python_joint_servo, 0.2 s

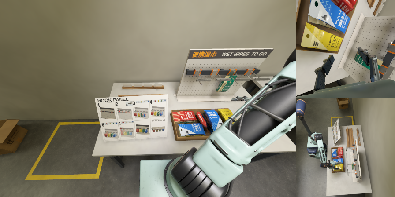R joints 52 39 -23 99 68 63 -65, 391 -440 189, 65 14 -75, 54 61 58, 92. Torso joints 323. Base. Camera -2 134 717, 66 -1 -75, -2 -100 0
arm.servo_j([0.914, 0.682, -0.400, 1.723, 1.178, 1.091, -1.134])
arm.gripper.move(0.092)
torso.move(0.323)
base.move(0.000, 0.000, 0.000)

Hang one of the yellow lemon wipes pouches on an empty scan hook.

arm.servo_j([0.887, 0.636, -0.413, 1.765, 1.082, 1.010, -1.370])
